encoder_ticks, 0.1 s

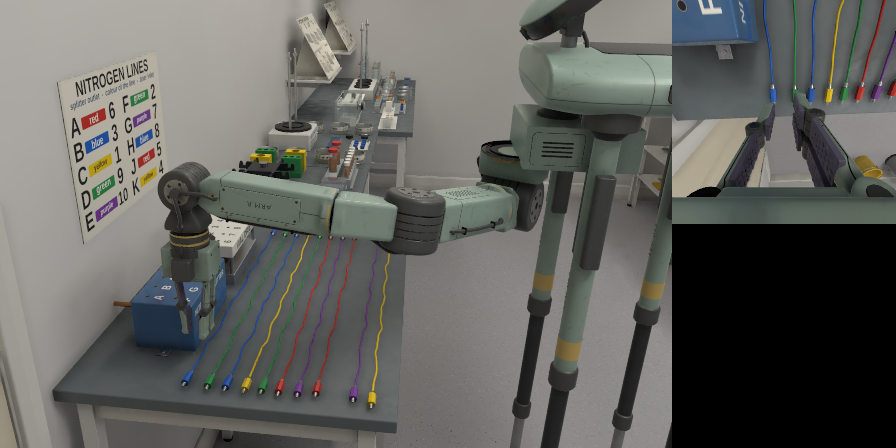R joints -63 100 88 66 84 96 89, 776 324 874, -1 5 -100, -100 4 1, 22. Torso joints 596. Base. Camera 417 1201 1443, 12 -91 -38, -99 -14 1
1331,3188,3054,2798,3003,3142,3060,22,596,0,0,2048

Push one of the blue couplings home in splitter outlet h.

1343,3160,3077,2765,3027,3109,3047,22,596,0,0,2048
